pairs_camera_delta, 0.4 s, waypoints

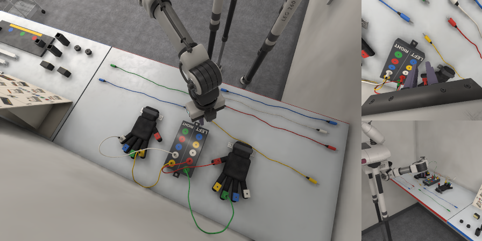R 88 -2 585, 14 44 88, 91 -40 6, 21. Base. Camera 1534, -7 -29 -95

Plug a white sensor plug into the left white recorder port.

position x=+52 y=-63 z=+13 rotation rx=+16.2 ry=-15.1 rz=-12.9
